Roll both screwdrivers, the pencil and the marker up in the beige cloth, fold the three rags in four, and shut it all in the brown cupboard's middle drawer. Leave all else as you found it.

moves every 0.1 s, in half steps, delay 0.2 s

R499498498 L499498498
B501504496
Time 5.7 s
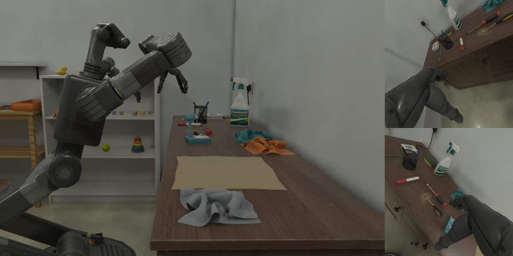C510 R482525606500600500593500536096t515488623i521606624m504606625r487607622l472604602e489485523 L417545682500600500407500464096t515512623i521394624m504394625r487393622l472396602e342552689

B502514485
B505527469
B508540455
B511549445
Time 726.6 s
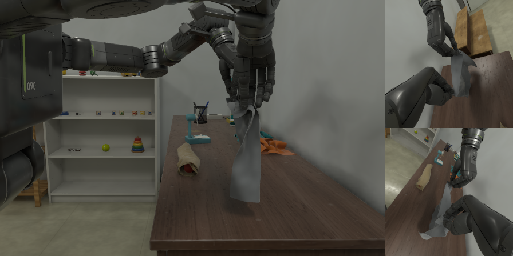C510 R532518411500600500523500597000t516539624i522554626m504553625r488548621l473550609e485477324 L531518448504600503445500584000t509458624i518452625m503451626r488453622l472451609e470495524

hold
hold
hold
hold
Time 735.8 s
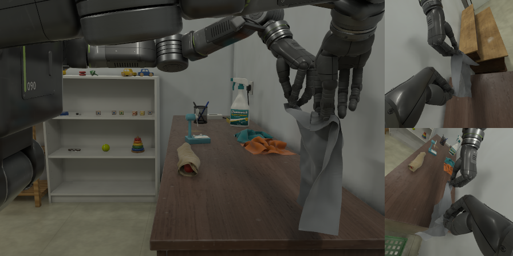C510 R560518380499600500522500597000t516539624i522554626m504554625r488548621l473550609e488483328 L559518418504600504445499584000t509458624i518452625m503451626r488453622l472451609e489490487

hold
hold
hold
R497500503 L496502501
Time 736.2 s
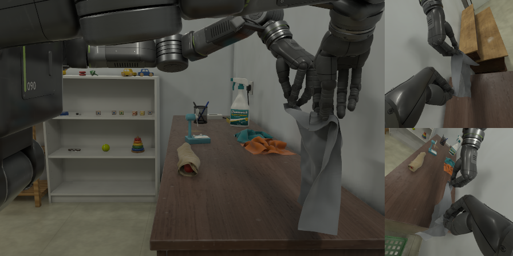C510 R560519381499600500522500597000t516539624i522554626m504554625r488548621l473550609e488484328 L559518418504600504445499584000t509458624i518452625m503451626r488453622l472451609e489490487

R497506503 L496508501
R495516504e497504497 L494518502498498499500
R492524502 L492524502
R490530503499502498500 L488532503
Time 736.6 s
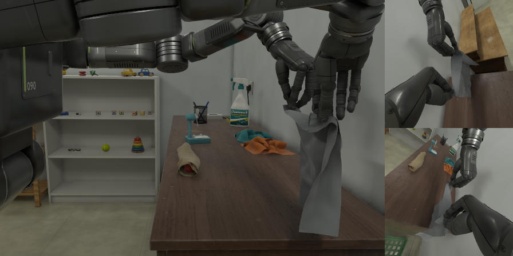C510 R560521381499600500522500597000t516539624i522554626m504553625r488548621l473550609e487484328 L559521418504600503444500583000t509458624i518452625m503451626r488453622l472451609e488491487

R487536504 L486536502
R482536501 L482538501
R477536500 L477536500
R473532501 L473532501e493516521
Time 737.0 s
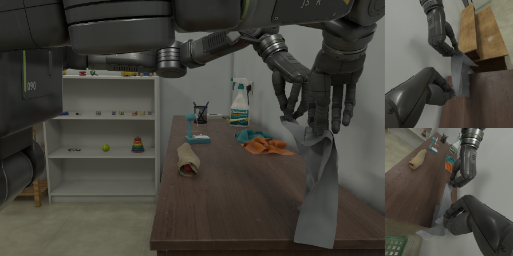C510 R557528381500600500523500597000t516539624i522554626m504553625r488548621l473550609e486487324 L556528418505600503444500583000t509458624i518452625m503451626r488453622l472451609e488496491

R471532502 L471532500
R469530501 L469530501
R469530501 L469532501
R469532501 L469530501
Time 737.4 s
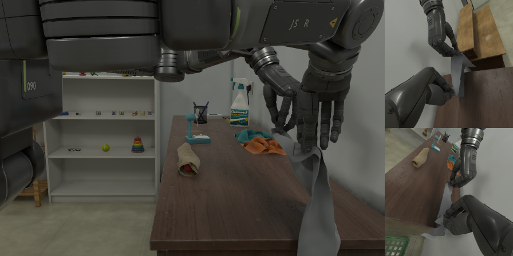C510 R553534381500600500523500597000t516539624i522554626m504553625r488548621l473550609e483491319 L552534418505600503444500583000t509458624i518452625m503451626r488453622l472451609e486499495

R469532501e488510481 L467532501
R469532501 L469532501
R467530501 L469532501
R467532501 L469532501
